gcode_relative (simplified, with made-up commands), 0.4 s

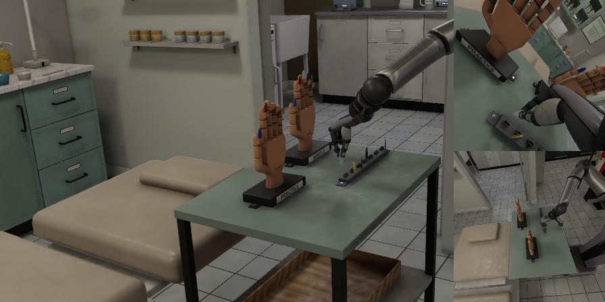R 482 -166 942, 0 0 -100, 99 -12 0, 0, tips 13 35 105, 14 45 106, 5 37 58, -8 34 52. Base. Camera -180 1204 1468, 57 -76 -31, -81 -58 -8

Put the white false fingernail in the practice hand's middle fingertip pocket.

G91 G1 X25.7 Y36.1 Z84.1 A-0.1 B-1.6 C-1.4 S0.0
M100 (middle) 0.0 0.1 -3.0
M100 (ring) 0.0 0.0 -1.4
